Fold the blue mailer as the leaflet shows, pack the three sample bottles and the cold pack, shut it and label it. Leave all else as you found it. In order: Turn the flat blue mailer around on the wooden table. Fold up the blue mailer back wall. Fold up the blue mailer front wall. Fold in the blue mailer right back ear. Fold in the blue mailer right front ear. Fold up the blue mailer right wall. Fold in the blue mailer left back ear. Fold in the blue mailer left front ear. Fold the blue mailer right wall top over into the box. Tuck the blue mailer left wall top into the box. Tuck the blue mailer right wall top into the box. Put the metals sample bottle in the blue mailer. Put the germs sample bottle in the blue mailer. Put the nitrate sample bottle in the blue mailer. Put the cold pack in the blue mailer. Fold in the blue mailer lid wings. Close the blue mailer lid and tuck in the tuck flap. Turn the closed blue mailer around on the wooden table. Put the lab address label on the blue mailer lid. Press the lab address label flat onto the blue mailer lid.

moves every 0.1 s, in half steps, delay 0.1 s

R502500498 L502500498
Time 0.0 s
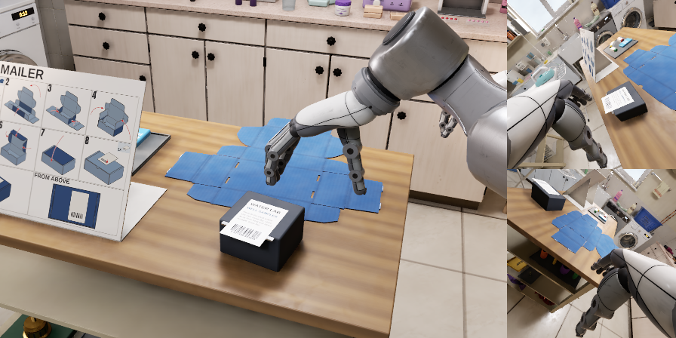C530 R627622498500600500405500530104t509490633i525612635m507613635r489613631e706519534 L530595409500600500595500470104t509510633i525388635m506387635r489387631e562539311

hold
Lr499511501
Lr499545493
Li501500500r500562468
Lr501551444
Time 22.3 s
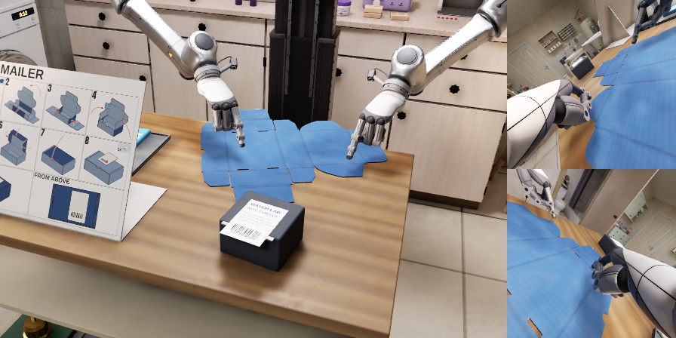C530 R495642525509598480535478409000t528589596i525616633m505544570r490543572e419558600 L574644518487598482559522578000t528412597i525382633m505456570r489457571e668562579

R552498397498518500500i500498501e588506431 Li500502501
R552500397498518500500i500497501e595506435
R551508402498518500500i500498501e598520449
R546514415496516501500e596526460
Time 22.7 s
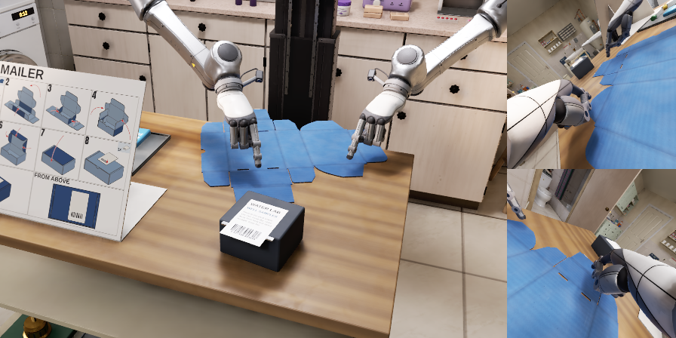C530 R506642502505598479523479405000t528589596i525615634m505544570r490543572e439559586 L574644518487598482559522578000t528412598i525382633m505456570r489457571e668562579

R527512452496510501500e559520480
R509502486i500500501
hold
hold
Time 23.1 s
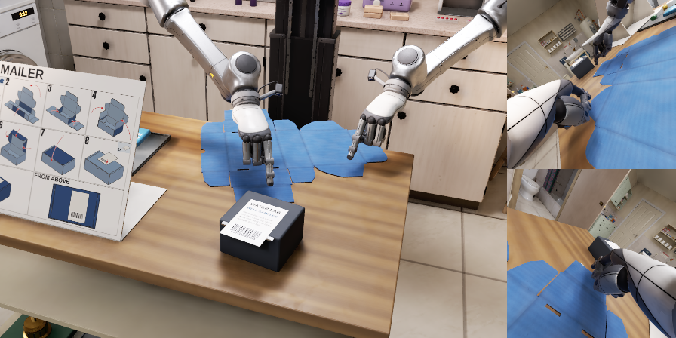C530 R511644493504598478518478404000t528588597i525618633m505544570r490543572e447561583 L574644518487598483559522578000t528412597i525382633m505456570r489457571e668562579

hold
hold
R497526505 L498524502
R494548509 L496546503
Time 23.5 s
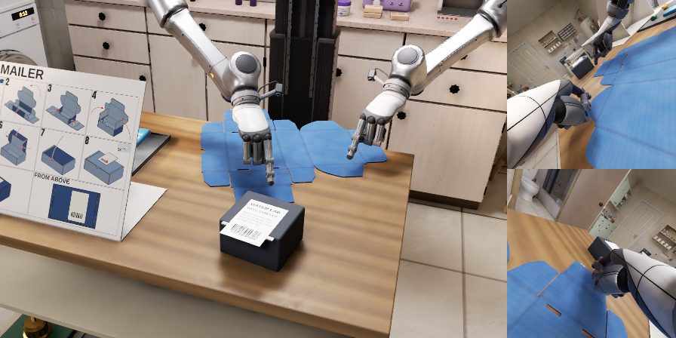C530 R511644493504597478518477404000t528588597i525618633m505544570r490543572e447563584 L574644518487598482559522578000t528412597i525382633m505456570r489457571e668564579

R493548507 L496548503
R493536506500502500500 L498536500
R486520511 L494520493498498500500e487516495
R473514518500504500500i499493502 L487514484500496500500i500506502e482508483
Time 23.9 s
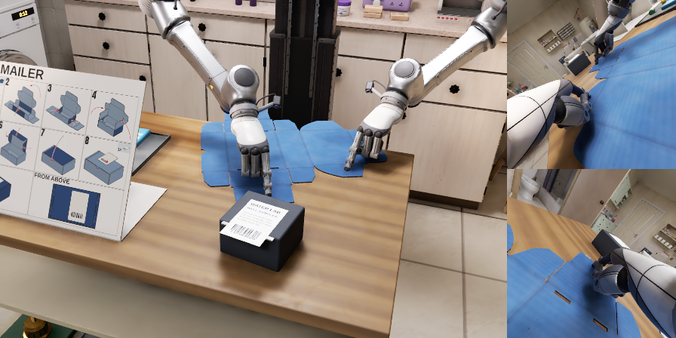C530 R510652495504597477517477404000t528588597i526621632m505544570r490543572e447570587 L574652518486597482559523578000t528412597i525381632m505456570r489457571e666570581

R461510520502506500500i499488505 L478512474502494498500i500510503e476508474
R454510526504506499500i499486505 L476510472504494497500i501512504
R454510532504508499500i499485505e460492516 L472510471504494497500i501507503
R450510537504508501500i499485505e459490519 L465512470503494495500i501507502
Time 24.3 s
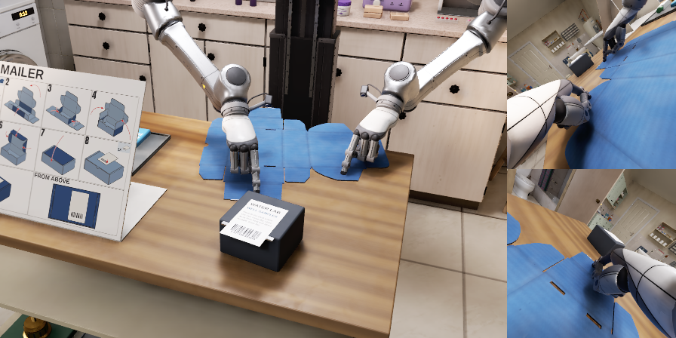C530 R502652499504597476513476404000t528589597i526619632m505544570r490543572e439570591 L569652513485597480555525579000t528411596i526383633m505456570r489457571e661573577

R448510544504508501500e454492524 L457512468505494495500i500506502
R447510550504508501500e451494529 L452510467505494497500i499506502
R444510555504502501500i498485504e446490534 L445512471505494497500i498506502
R441510559504496501500e441488539 L441512471503494495500
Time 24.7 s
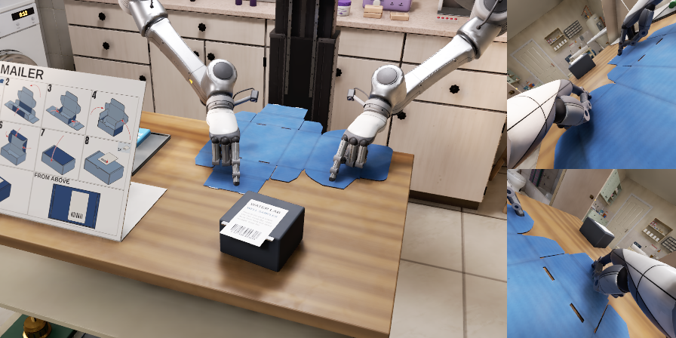C530 R491652509502597475508475403000t528588597i526618633m505544570r490543572e427569598 L560652505486597479552525582000t528411596i525382633m505456570r489457571e652576570

R440512566506494501500e438488546 L435512475
R443512571506490501500i498493503e439484549 L430512478
R450512576506488501500i497494502e442484553 L427510484i502507503
R455512581506486501500e446486556 L426510489i504507503
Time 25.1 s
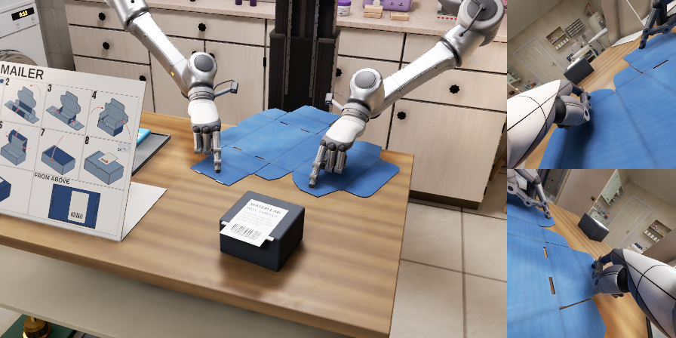C530 R480652522503597476515475404000t528589596i525619632m505544570r490543572e414567610 L546652500486597479550525583000t528411596i523382633m505456570r489457571e639579563

R464510581504484499500i498494502e451488557 L426510497505502497500i506507503
R472508581504482499500i501494503 L427510503505506497500i507509503
R482508581504480501500i503493503 L431510510503508495500i506510503
R492508577504478501500i506493503 L434510516503508495500i505512504
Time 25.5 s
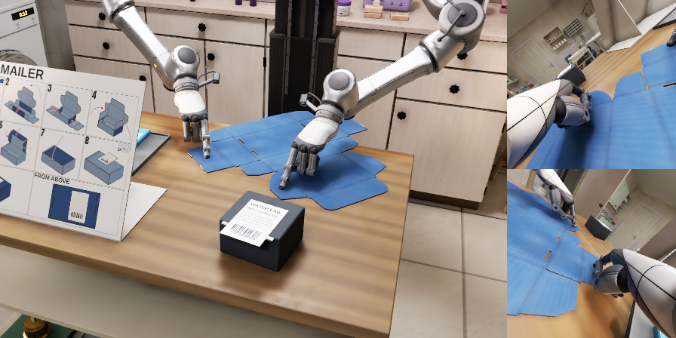C530 R473653540506597476526476407000t528589596i523621631m505544569r490543572e404565624 L530652499486597479552525582000t528412597i527381632m505456570r489457571e627582558

R501508571504478499500i507493503 L441510522504508497500i503514505
R506508566504476499500i507493503e480488533 L448512527504510497500i502512504e462498485
R513508561504476501500e484488522 L455512530505512497500i501511503
R515506554504478501500i502492503e490494519 L461512530505512497500i500513504
